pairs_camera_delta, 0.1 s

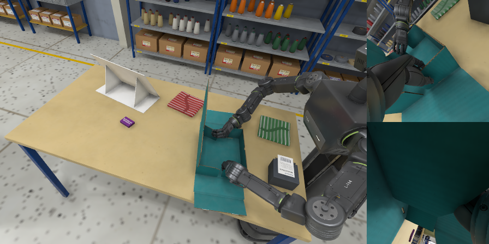R 175 73 1141, -88 21 42, -16 70 -69, 0, tips 8 32 103, 16 43 106, 4 42 104, -10 42 101, -25 41 92. L 227 255 974, -6 69 72, -16 70 -69, 3, tips 12 -37 105, 17 -57 104, 3 -46 108, -10 -49 103, -24 -50 92. Base. Camera 906, 7 -69 -72

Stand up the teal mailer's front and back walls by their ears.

R: position x=-1 y=+5 z=+5 rotation rx=+0.0 ry=+0.2 rz=-0.7 thumb thumb_x=+6 thumb_y=+23 thumb_z=-10 index index_x=+1 index_y=-16 index_z=-7 middle middle_x=+0 middle_y=-3 middle_z=-2 ring ring_x=+0 ring_y=+0 ring_z=+0 little little_x=+2 little_y=-2 little_z=+0 | L: position x=-1 y=-2 z=-1 rotation rx=+0.1 ry=-0.4 rz=-0.1 grip=-3 thumb thumb_x=+7 thumb_y=-28 thumb_z=-13 index index_x=+0 index_y=+0 index_z=+0 middle middle_x=+3 middle_y=+27 middle_z=-19 ring ring_x=+0 ring_y=+4 ring_z=-2 little little_x=+0 little_y=+0 little_z=+0 | base forward=+0 left=+0 turn_left=+0.0
